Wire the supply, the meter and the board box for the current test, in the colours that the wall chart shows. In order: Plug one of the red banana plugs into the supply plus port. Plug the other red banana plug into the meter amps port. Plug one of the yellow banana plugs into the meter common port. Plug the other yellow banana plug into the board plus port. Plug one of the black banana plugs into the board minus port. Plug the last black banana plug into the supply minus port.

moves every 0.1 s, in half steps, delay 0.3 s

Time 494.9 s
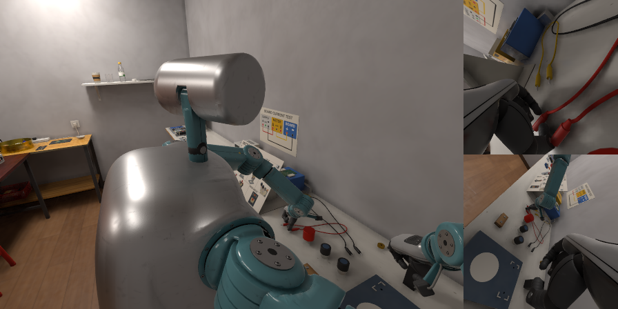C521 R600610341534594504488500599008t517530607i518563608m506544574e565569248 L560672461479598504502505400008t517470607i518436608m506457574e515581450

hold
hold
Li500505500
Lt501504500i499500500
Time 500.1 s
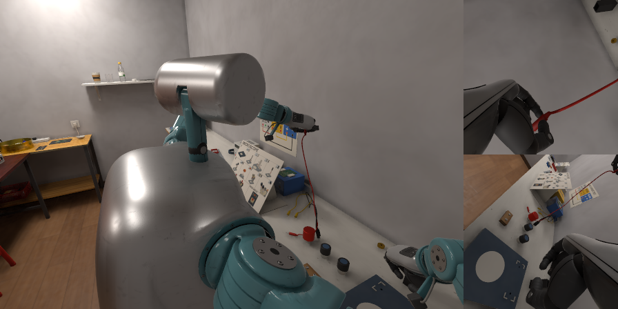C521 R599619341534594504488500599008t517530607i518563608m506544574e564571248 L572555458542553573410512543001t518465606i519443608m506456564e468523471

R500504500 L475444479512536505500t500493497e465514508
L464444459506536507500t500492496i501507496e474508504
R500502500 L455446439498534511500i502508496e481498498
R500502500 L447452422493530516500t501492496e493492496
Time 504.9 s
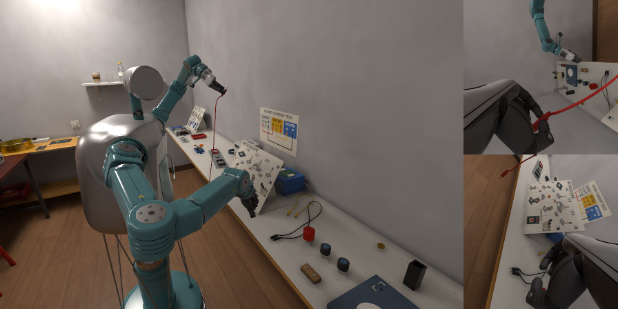C521 R516621421533594494518500598008t517530607i518563608m506544574e455572343 L492524516576564509488500599001t518465607i518444608m506455563e421524589

B480570477
B481569478
B481568478
B481566479
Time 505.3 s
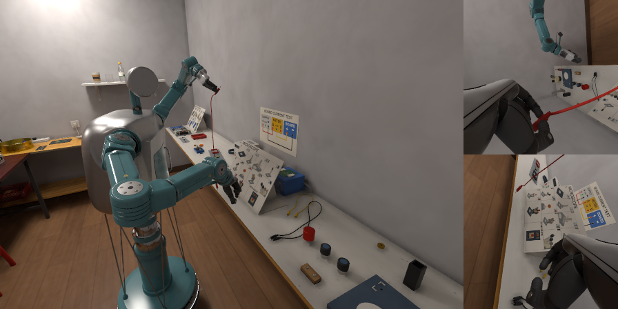C521 R501621442533594491525500597008t517530607i518563608m506544574e434572369 L484524539577564503495500600001t518465607i518444608m506455563e418524617

B481564479
B482562480
B483561481
B484558481
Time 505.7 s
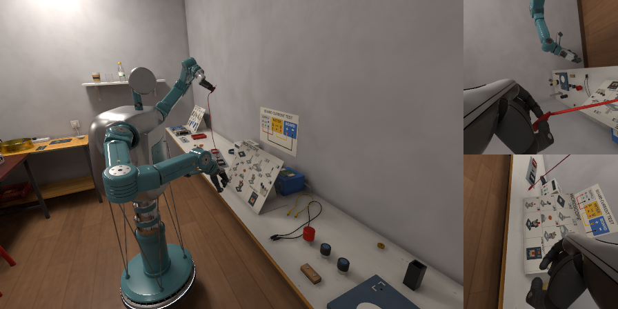C521 R488621464532594489532500595008t517530607i518563608m506544574e416572396 L477524561577564498502501600001t518465607i518444608m506455563e416524644

B484555482
B485552483
B486550484
B487547485
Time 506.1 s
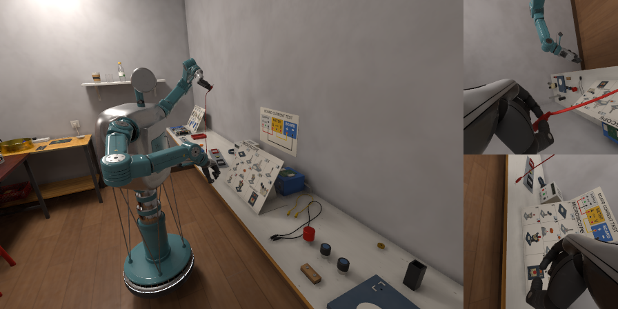C521 R478621482532594488537500593008t517530607i518563608m506544574e401572420 L473524580577564494507500600001t518465607i518444608m506455563e417524668

B487543486
B488540487
B489536488
B490533490
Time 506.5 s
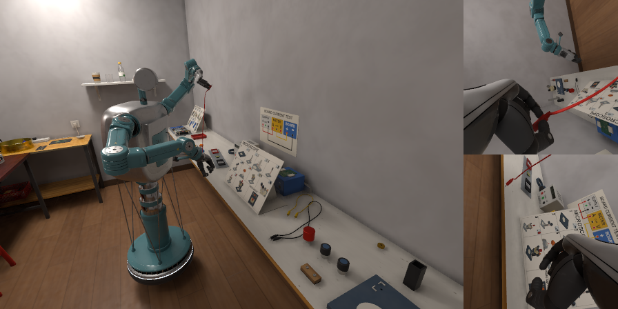C521 R470621499531594486542500591008t517530607i518563608m506544574e390572441 L470524597576564490512501599001t518465607i518444608m506455563e418524688

B492529491
B493525492
B494521493
B495517494
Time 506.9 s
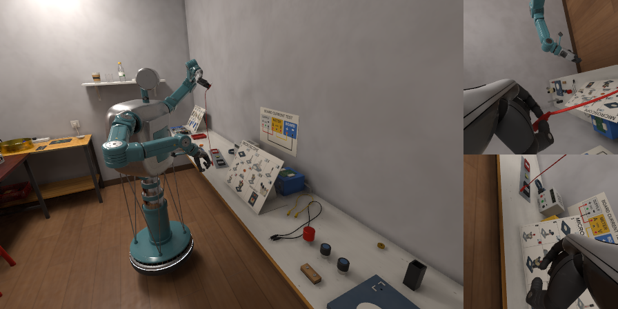C521 R464621514530594485545500589008t517530607i518563608m506544574e383572457 L468524612576564487517501599001t518465607i518444608m506455563e420524702

B496513496
B497509497
B498505498
hold
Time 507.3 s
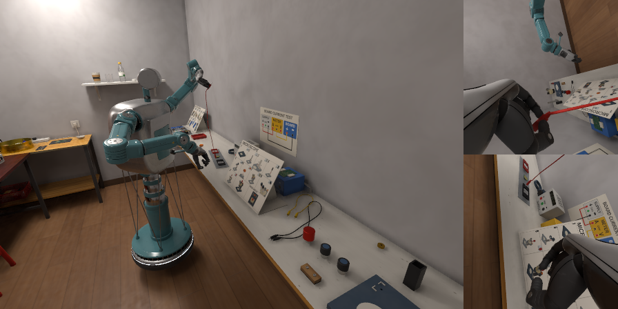C521 R462621521530594484547500588008t517530607i518563608m506544574e379572466 L467524619575564485519501598001t518465607i518444608m506455563e421524711

hold
hold
hold
hold
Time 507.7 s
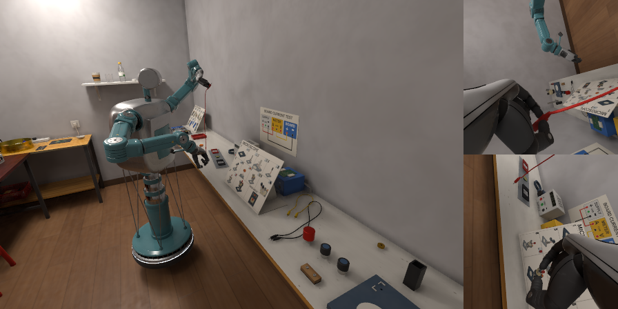C521 R460621524530594484548500588008t517530607i518563608m506544574e378572469 L467524621575564485519501598001t518465607i518444608m506455563e422524713

hold
hold
hold
hold
